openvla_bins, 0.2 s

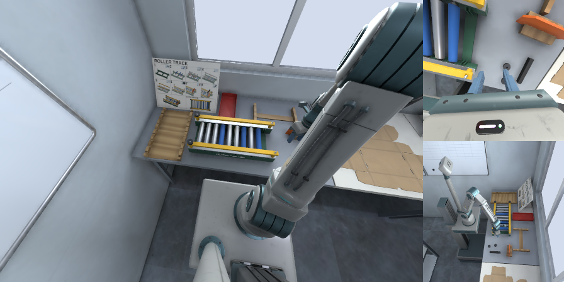R 402 -9 683, 0 52 85, 98 -18 12, 42. Base. Camera 731, 0 -52 -85

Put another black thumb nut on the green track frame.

152 140 128 128 121 114 98 128 128 128
